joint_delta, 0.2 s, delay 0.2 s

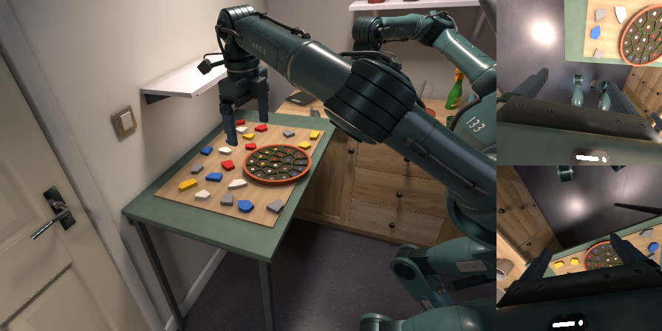R joints 120 36 -93 104 -63 98 -110, 398 -122 248, 0 0 -100, 0 100 0, 110. L joints 136 30 -126 64 129 -100 25, 522 257 327, 0 0 -100, 0 -100 0, 110. Torso joints 255. Base. Camera 158 731 626, 52 -65 -55, -82 -57 -10

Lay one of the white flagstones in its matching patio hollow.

R500500500500500500501500 B551519634
